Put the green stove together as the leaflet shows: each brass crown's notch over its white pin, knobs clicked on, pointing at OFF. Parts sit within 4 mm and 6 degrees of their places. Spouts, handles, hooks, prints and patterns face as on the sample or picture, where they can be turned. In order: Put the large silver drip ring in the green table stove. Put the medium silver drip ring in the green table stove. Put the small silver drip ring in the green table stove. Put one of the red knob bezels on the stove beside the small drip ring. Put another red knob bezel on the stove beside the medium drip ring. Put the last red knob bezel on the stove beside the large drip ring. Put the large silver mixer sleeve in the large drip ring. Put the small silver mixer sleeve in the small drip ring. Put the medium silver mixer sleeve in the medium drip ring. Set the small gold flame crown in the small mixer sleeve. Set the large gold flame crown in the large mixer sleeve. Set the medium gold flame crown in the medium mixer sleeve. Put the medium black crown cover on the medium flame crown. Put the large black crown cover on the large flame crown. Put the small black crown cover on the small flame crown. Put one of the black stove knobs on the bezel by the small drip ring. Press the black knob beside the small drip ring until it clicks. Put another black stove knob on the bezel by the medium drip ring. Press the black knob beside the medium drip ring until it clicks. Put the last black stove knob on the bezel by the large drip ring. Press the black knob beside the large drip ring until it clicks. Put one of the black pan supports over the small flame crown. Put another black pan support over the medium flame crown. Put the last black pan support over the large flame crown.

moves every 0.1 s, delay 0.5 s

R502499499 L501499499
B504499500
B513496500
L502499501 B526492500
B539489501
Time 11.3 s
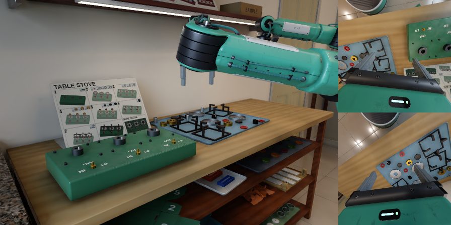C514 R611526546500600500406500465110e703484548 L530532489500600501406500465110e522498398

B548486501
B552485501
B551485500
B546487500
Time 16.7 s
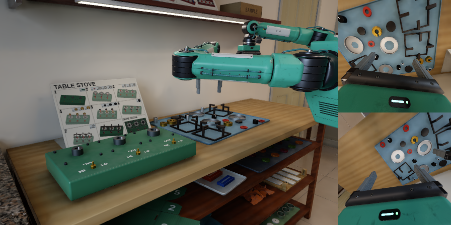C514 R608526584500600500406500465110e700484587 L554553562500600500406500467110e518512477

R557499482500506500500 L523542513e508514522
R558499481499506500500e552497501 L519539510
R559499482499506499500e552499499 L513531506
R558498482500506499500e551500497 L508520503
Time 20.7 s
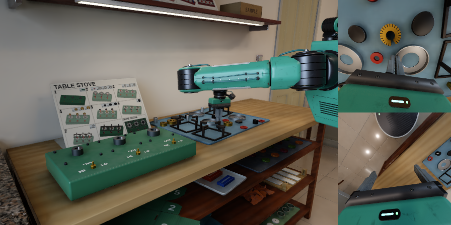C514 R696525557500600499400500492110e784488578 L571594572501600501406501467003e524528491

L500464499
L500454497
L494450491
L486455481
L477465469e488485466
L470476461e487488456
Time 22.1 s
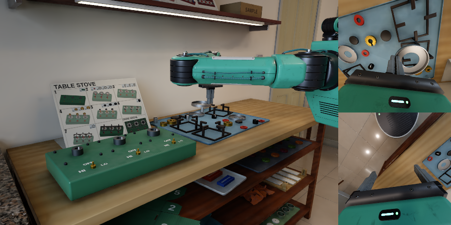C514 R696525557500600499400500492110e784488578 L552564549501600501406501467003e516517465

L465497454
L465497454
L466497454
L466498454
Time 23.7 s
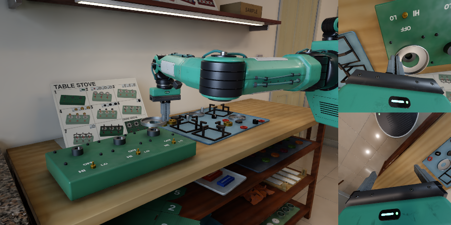C514 R696525557500600499400500492110e784488578 L498568482501600501406501467003e534516395

L502499501
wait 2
L501498499
hold
L501499499
L501504500
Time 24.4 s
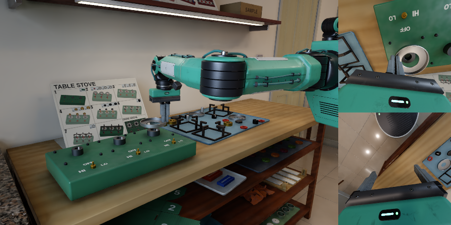C514 R696525557500600499400500492110e784488578 L498568482501600501406501467003e534516395

L501508499499500501500
L501509499
L502506500
L502504500
L501504499
L501504499
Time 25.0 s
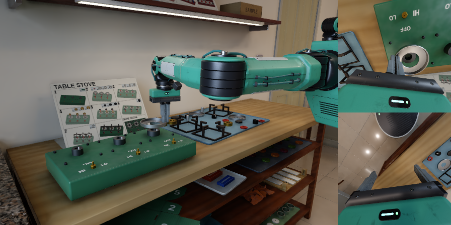C514 R696525557500600499400500492110e784488578 L498569482501600501406501467003e534516395

L501504499
L501502500
hold
hold
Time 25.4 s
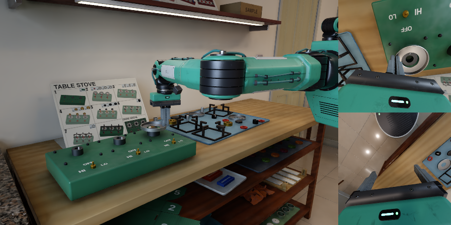C514 R696525557500600499400500492110e784488578 L499572482500600500406500467003e534515395

hold
L502502499
L502505499
L501506499
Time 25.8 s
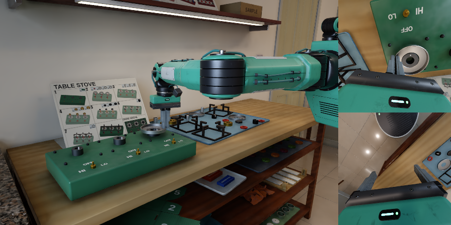C514 R696525557500600499400500492110e784488578 L498574482500600500406500467003e534515395

L501506500
L501505500
L501504499500500500515
hold
hold
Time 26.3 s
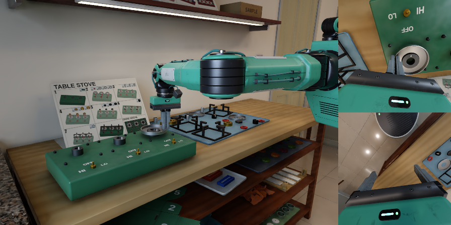C514 R696525557500600499400500492110e784488578 L499576482500600500406500467003e534515395

L501498500
hold
hold
hold
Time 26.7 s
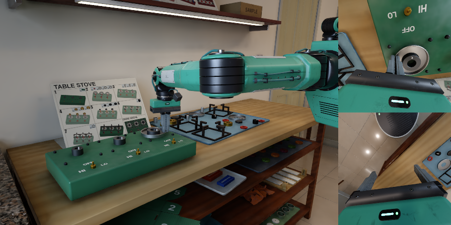C514 R696525557500600499400500492110e784488578 L498579482500600500406500467004e534515396

L501490500
L502481502
L505473512e494504508
L508470525e488505518
L511477540e481503531
L514487550
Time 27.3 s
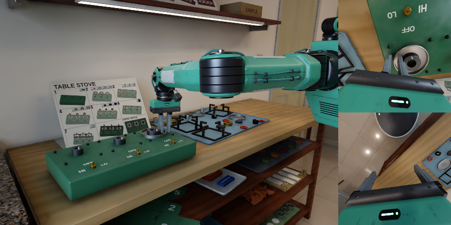C514 R696525557500600499400500492110e784488578 L498579482500600500406500467018e534515396

L516497554
L516502555500500501500
L516505554
L517507555
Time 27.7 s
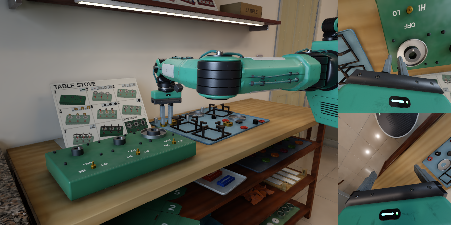C514 R696525556500600499400500492110e784488578 L500569487500600500406500467018e531516399

L516508554
L516509555e488502554
L516509555e492500555
L516508555
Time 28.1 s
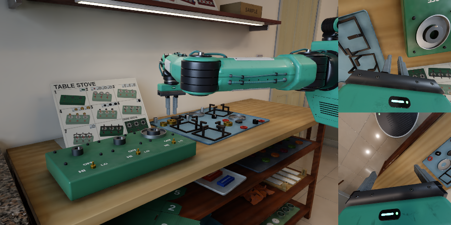C514 R696525557500600499400500492110e784488578 L506567509500600500406500467018e522516417

L516508554
L516509554
L516509555501500501500
L516509555
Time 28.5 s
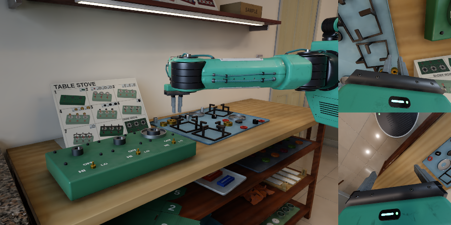C514 R696525557500600499400500492110e784488578 L512571532500600500406500467018e517518438

L516508554
L515508554e516504557
L515510554e520504558
L516511554e524506557
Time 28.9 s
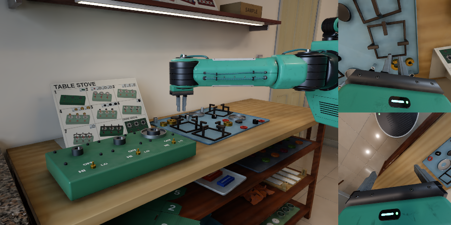C514 R696525557500600499400500492110e784488578 L519575555500600500406500467018e516519461

L515514552e527507555
L513515547
L509514533
L506512519
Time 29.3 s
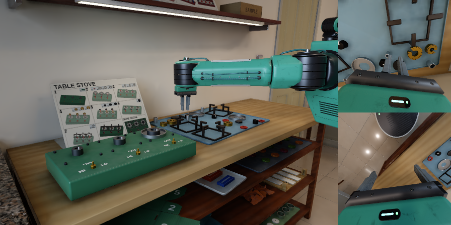C514 R696525557500600499400500492110e784488578 L525579578500600500406500466018e521521485

L502507507
hold
hold
hold
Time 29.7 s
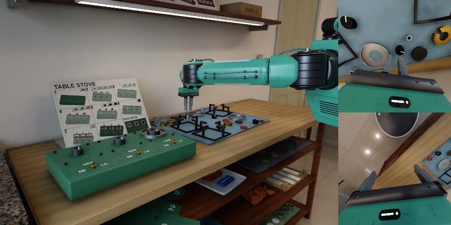C514 R696526557500600499400500492110e784488578 L532585600500600500406500467018e531523506

hold
hold
hold
L499499498
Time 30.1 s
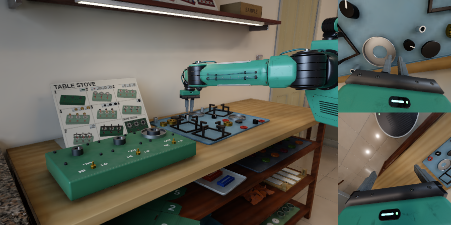C514 R696525557500600499400500492110e784487578 L533589605500600500406500467018e535525512

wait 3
L501504499
L502508499501500500500
L502510499
L501508499
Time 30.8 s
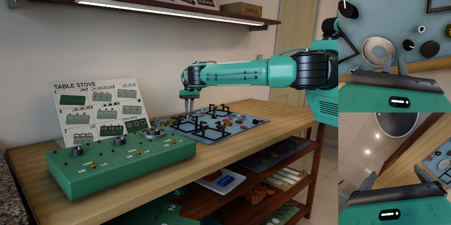C514 R696525557500600499400500492110e784488578 L533589605500600500406500467018e535525511

L500506499
L500504499
hold
hold
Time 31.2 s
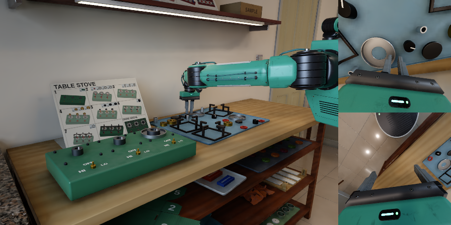C514 R696525557500600499400500492110e784488578 L533591605500600501406500466018e535526511

L501499499500500500482
hold
hold
hold
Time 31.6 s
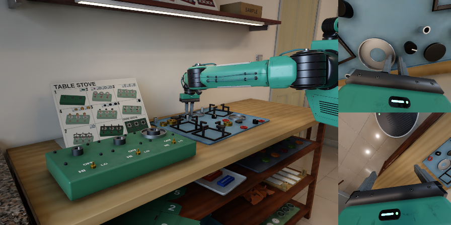C514 R696525557500600499400500492110e784488578 L533594605500600501406500466018e535528511

hold
hold
L499491497
L498481494
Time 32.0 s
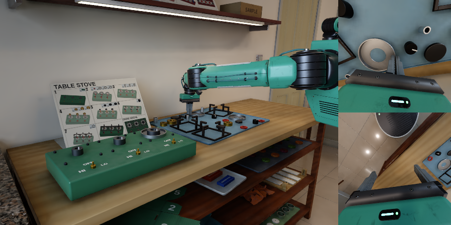C514 R696525557500600499400500492110e784488578 L533594605500600501406500467002e535528511

L492471483
L486467471500499499500
L479470459e477484462
L476476452500498499500
L474483448500497500500
L474487449500497500500
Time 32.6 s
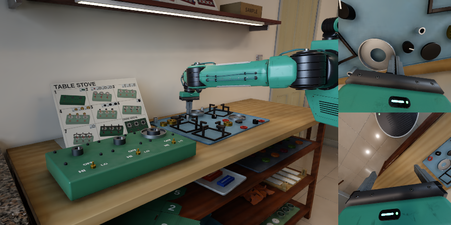C514 R696525557500600499400500492110e784488578 L532590604500600501406500467002e534527510

L474491448499497500500
L474492447499496499500
L474492447500496500500
L474492447500497500500
